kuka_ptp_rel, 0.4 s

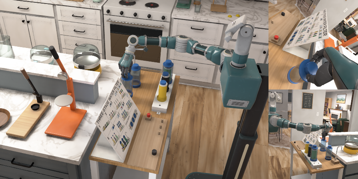R joints 81 42 -76 52 113 -76 -66, 668 -242 1069, 1 0 -100, 31 95 0, 34, tips 15 21 124, 23 70 125, 5 71 125, -9 40 58, -21 40 53. Torso joints 790. Base. Camera 416 1377 2185, 10 -79 -60, -99 -14 2

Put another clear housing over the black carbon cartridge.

PTP_REL {A1 5.82, A2 6.59, A3 1.14, A4 7.67, A5 4.53, A6 -14.14, A7 -6.17}
GRIP(19.6)
SET_thumb({thumb_x -1.0, thumb_y 0.0, thumb_z -0.9})
SET_ring({ring_x -1.0, ring_y 0.8, ring_z -0.3})
SET_little({little_x -0.3, little_y 0.9, little_z -1.8})
